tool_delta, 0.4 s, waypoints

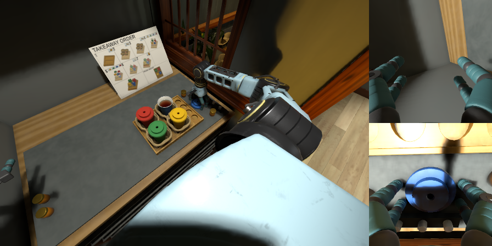R 84 600 542, 0 100 -1, -63 1 77, 86, tips 18 -51 131, 19 51 131, -19 51 131, -19 -51 131. L -542 346 123, -45 30 84, -2 94 -35, 83, tips 19 50 131, 19 -49 131, -19 -50 131, -19 50 131. Base. Head -45 57. Camera 1475, 0 84 54, 100 0 0

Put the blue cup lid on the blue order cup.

R500499502500500500482t500512500i500488500m500488500r500511500 L500500500500500500500t500501500r500500500 B500500500 E501500
